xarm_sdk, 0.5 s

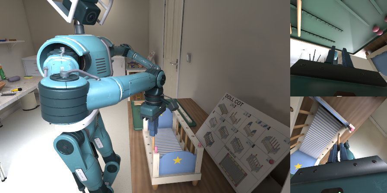R 368 -258 1007, 0 1 -100, -49 -87 -1, 8. L 341 343 924, -24 -33 -91, 47 -86 19, 22. Base. Camera 360 -794 1352, -4 94 -35, 100 4 0
right.set_servo_cartesian([367.7, -257.8, 1007.1, -179.6, 0.1, -29.5])
right.set_gripper_position(65)
left.set_servo_cartesian([340.5, 343.1, 924.1, 168.1, 21.2, 24.1])
left.set_gripper_position(173)
base.move(0.0, 0.0, 0.0)

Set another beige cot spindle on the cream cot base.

right.set_servo_cartesian([367.0, -258.3, 997.0, -179.9, -0.1, -29.5])
right.set_gripper_position(4)
left.set_servo_cartesian([304.6, 439.8, 879.3, 176.6, 4.8, 13.3])
